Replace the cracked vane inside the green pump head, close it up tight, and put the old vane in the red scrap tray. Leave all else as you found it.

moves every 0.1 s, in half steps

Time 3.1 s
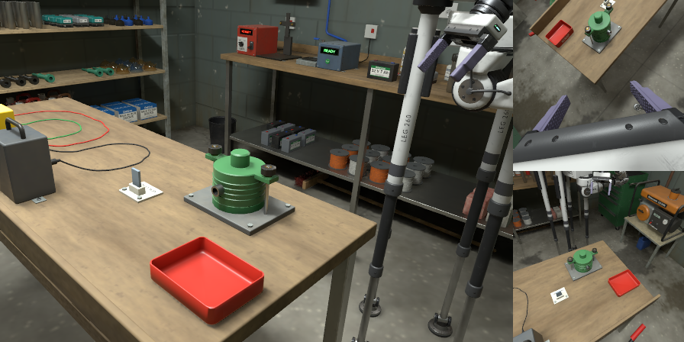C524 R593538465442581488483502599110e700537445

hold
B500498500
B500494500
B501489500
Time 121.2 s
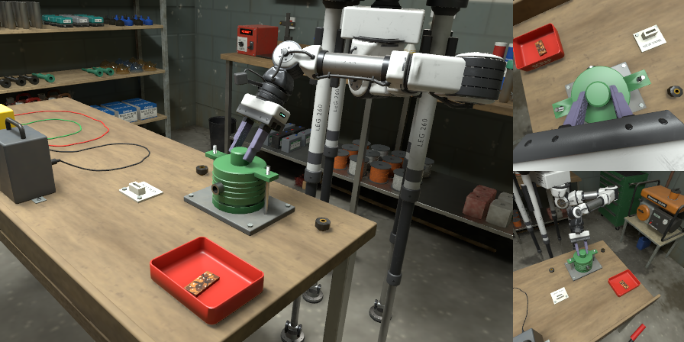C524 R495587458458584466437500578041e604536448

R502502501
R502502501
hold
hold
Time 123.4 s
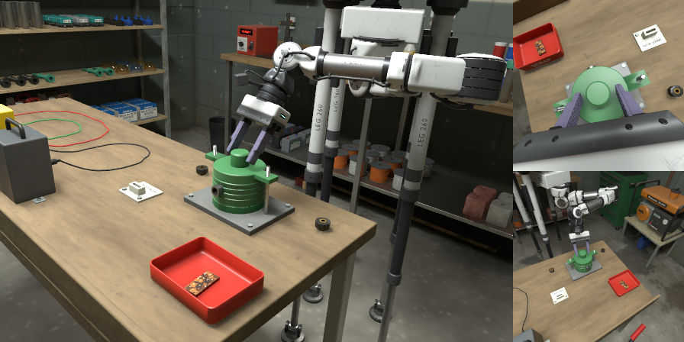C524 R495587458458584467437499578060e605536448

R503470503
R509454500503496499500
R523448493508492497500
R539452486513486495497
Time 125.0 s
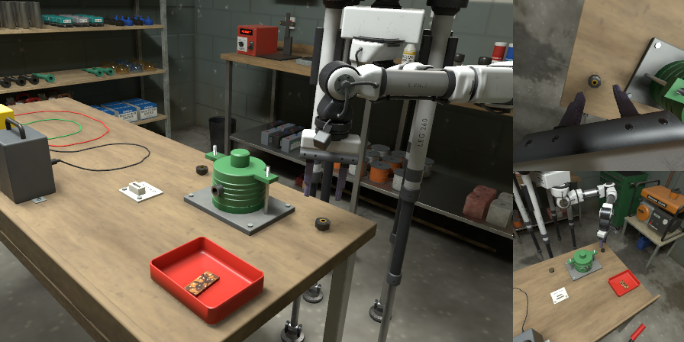C524 R539600438498600499401498513051e628540457

R516544494e497520497
R505530498501496498500e501514498
R501518498e496510498
R500510500
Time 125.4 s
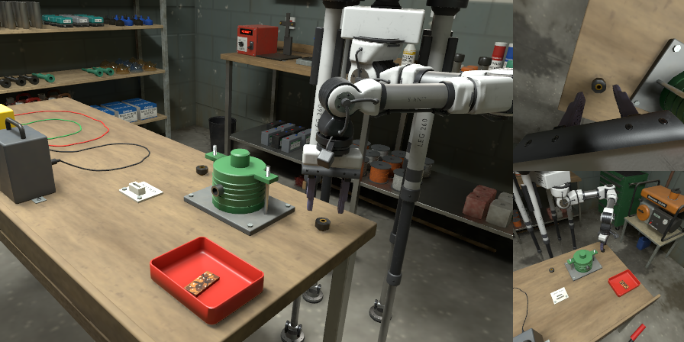C524 R541606438500600500400500510051e629543457

R500504500
hold
hold
R500500500500498500500
R500506500501496498500
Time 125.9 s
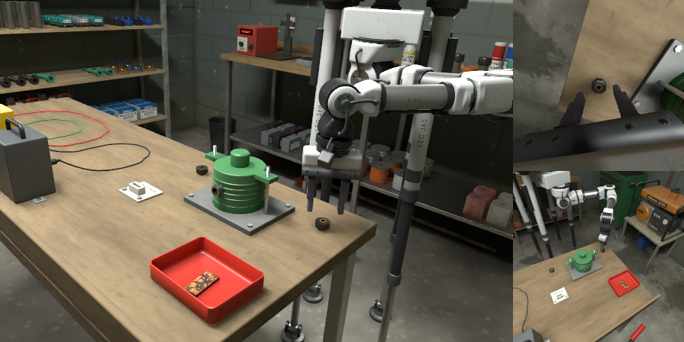C524 R541606438500600500400500509051e629544457

R500514500501492498500
R498522499500490500500
R498528499499490502500
R500532500500492500500
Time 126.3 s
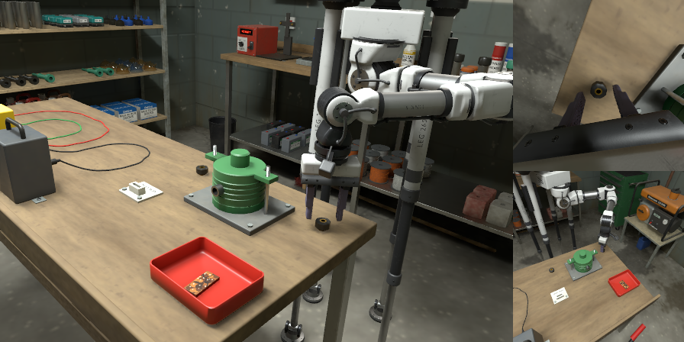C524 R541611438500600500400500502051e628545456

R499530502
R498520499500498500500
R500512500
hold
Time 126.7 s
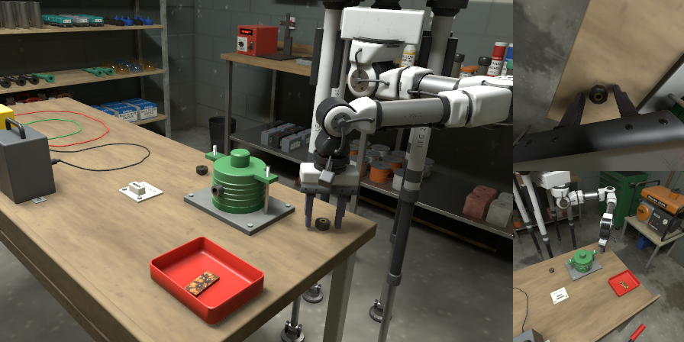C524 R541615438501600500400501501051e628547456

R500502500
hold
R500500500500500500470
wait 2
R500500500
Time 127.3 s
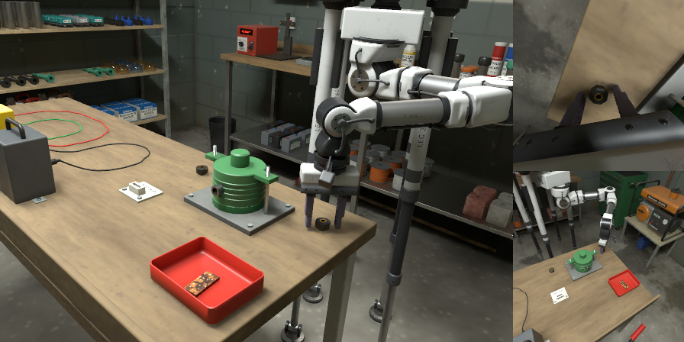C524 R541615438501600500400501501043e628547456

hold
hold
hold
hold
R500500500500500500490
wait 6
R500494500
R500484500500498500500
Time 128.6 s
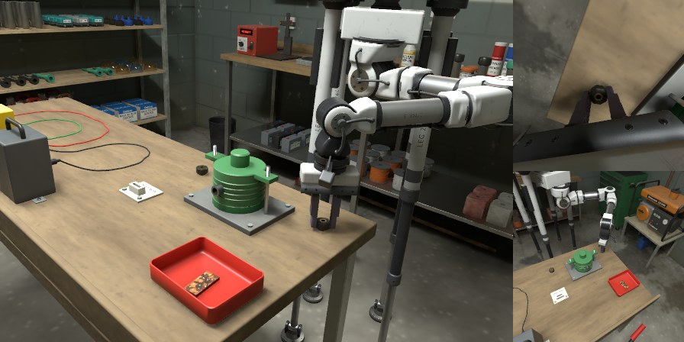C524 R541615438501600500400501501029e628547456

R497466501500494500500
R492448503500486500500
R482430505500472500500
R473418508500458500500
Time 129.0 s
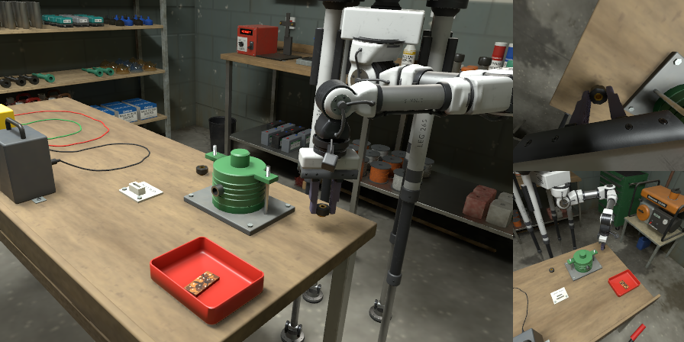C524 R539605438500600500400500490029e627542456

R463412510500446500500e467452490
R458410512500438500500
R449416512500432500500
R438424517501432498500
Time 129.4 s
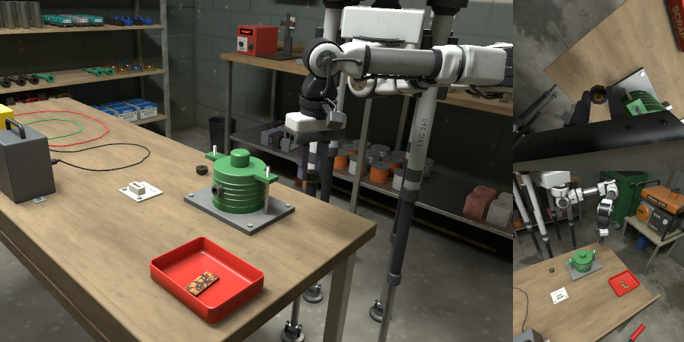C524 R530586440500600499414500450029e619530454

R427434518500434500500
R424444519500436500500
R434458517500444500500
R446472514500456500500
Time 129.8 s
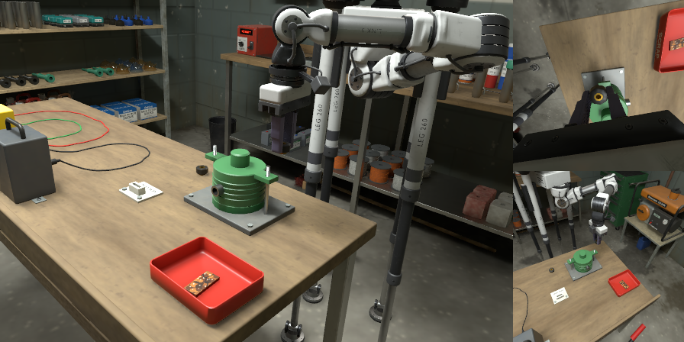C524 R515574444501600500444500417029e604519453

R466488509499472502500e469492495
R483500504501486503500e485502495
R494506499e495504498
R498506499e496502498
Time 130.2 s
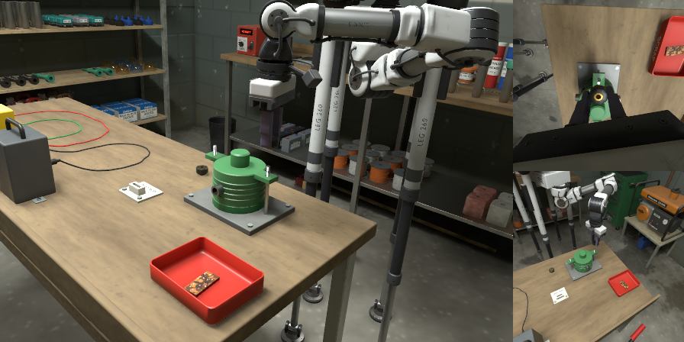C524 R511573445500600500456500410029e600518452

hold
hold
hold
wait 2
R500506500
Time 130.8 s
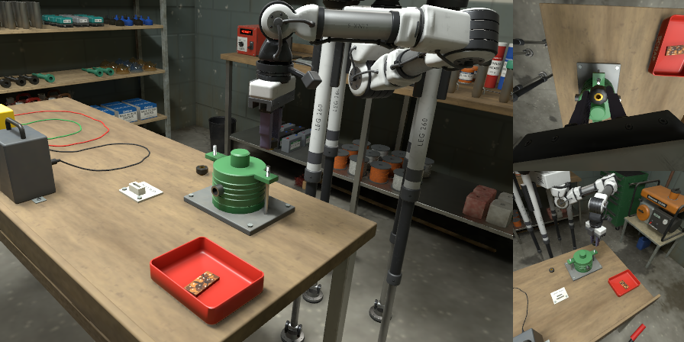C524 R510574445500600500455500411029e600518452

R500512500
R500522500
R501528498
R500534500
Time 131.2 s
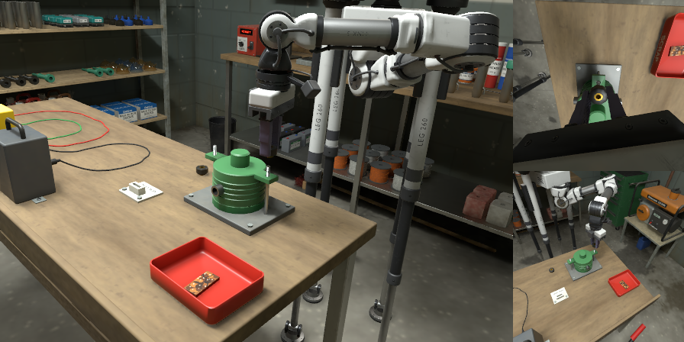C524 R511579445500600500455500411029e600520451

R500534500
R500526500499500497500
R498518499
R498512499
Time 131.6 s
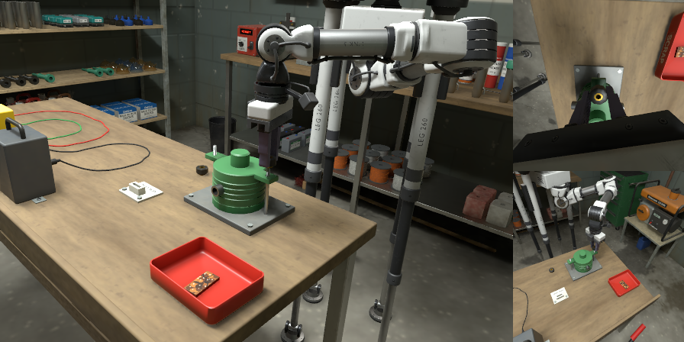C524 R510584445501600500455500411029e599521451

R500508500
hold
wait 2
R501502498
R500506500
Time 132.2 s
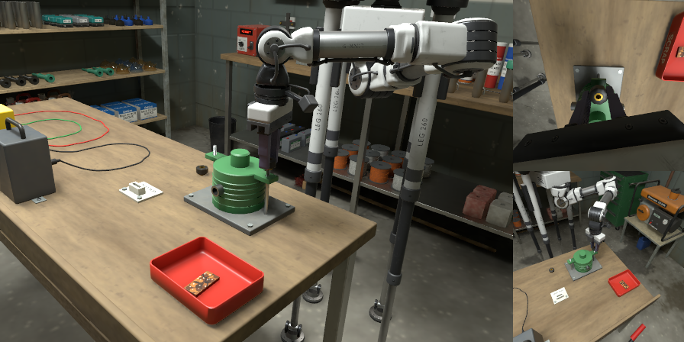C524 R511585445501600500455500411029e599522450

R500512500
R500516500
R500514500
R500510500500506500500
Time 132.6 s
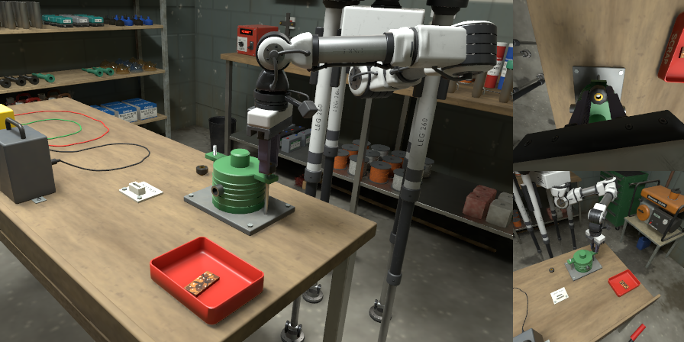C524 R511588445501600500455500411029e599523450

R501504498499546502500
R499504497502588501500
R499504497502612501500e503540488
R499504497502618501500
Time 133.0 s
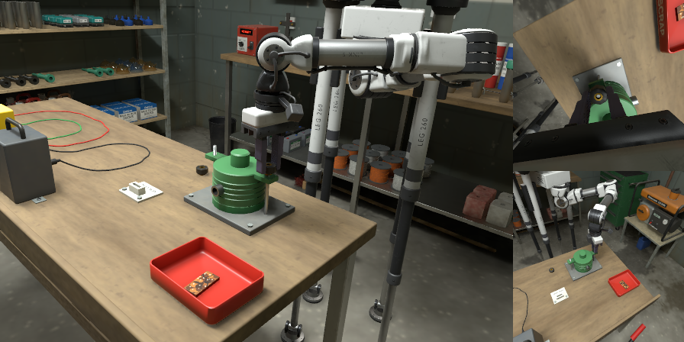C524 R511588445501600500418501443029e600527449

R499504497502620501500
R500504496502618501500
R500504496502618501500
R500504496502618501500
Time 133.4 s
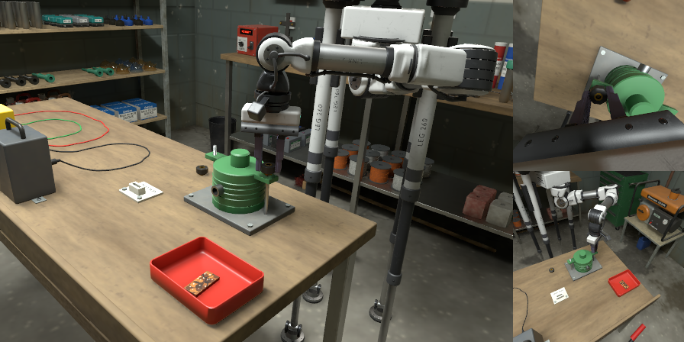C524 R511588445501600499403501523029e600533447

R500504496502618501500
R500504496500618500500
R500504496500620500500e496532494
R500504496501620498500
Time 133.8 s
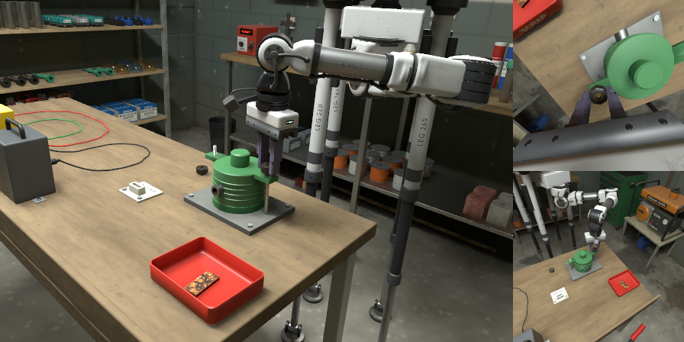C524 R511588445500600499452501588029e600539446

R500504496501618498500
R500504496500618500500
R500504496500618500500
R500504496501618498500e496494500
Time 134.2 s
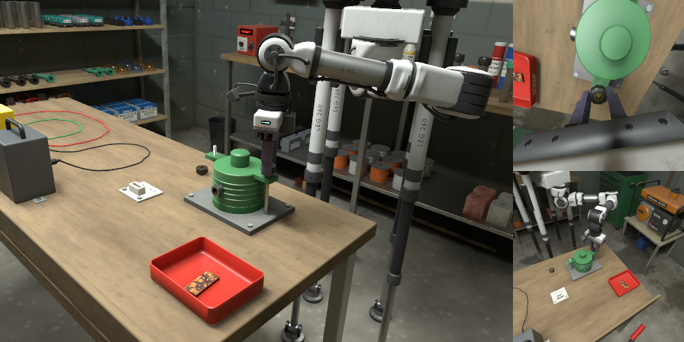C524 R510588445500600500533500595029e599543445

R500504496501618498500e497488501
R500504496500618500500
R500504496500620500500
R500504496501620498500e496508498
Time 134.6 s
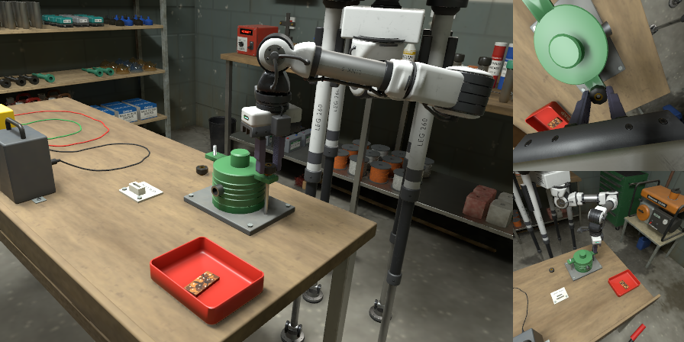C524 R510588445500600500592500539029e599543445

R499504497500618500500e501484503
R499504497500618500500
R500504496500618500500
R500504496500618500500
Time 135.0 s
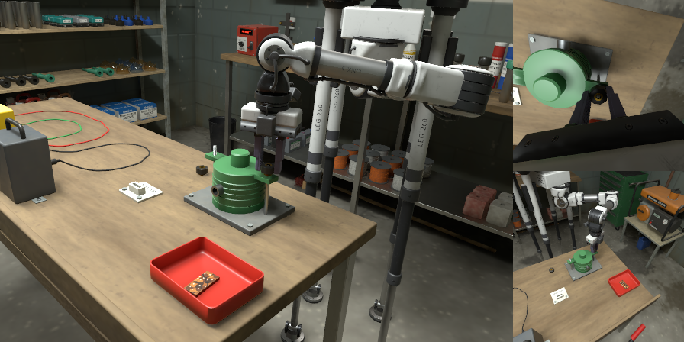C524 R510588445500600500591500459029e599542445

R500504496500618500500
R502504496500612500512
R502504496500574500500
hold
